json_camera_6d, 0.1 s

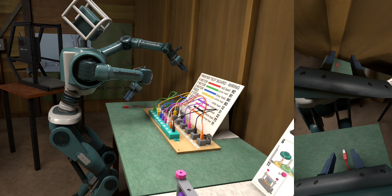R -137 3 1541, -59 80 -3, -36 -24 90, 44. L 268 -210 1645, 64 64 43, 36 25 -90, 44. Base. Camera 467, 3 -97 -25
{"right": {"position": [-0.137, 0.003, 1.541], "rotation": [-0.719, -0.545, -0.431, -0.361, -0.238, 0.902], "gripper": 0.044}, "left": {"position": [0.268, -0.210, 1.645], "rotation": [0.684, -0.726, 0.069, 0.357, 0.250, -0.900], "gripper": 0.044}, "base": [0.000, 0.000, 0.000]}

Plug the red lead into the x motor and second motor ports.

{"right": {"position": [-0.138, 0.010, 1.543], "rotation": [-0.719, -0.545, -0.431, -0.361, -0.238, 0.902], "gripper": 0.044}, "left": {"position": [0.267, -0.197, 1.648], "rotation": [0.684, -0.726, 0.069, 0.357, 0.250, -0.900], "gripper": 0.044}, "base": [0.000, 0.000, 0.000]}
